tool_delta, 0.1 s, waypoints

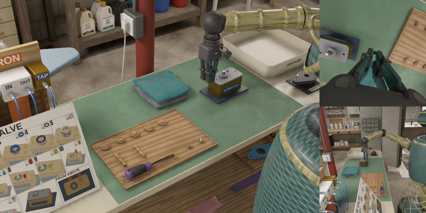R 213 881 1376, 0 100 -1, -79 -1 -61, 10. Base. Camera 1043, 2 60 80, 100 -3 0

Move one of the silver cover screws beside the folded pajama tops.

R449416517501499501497 B500500500
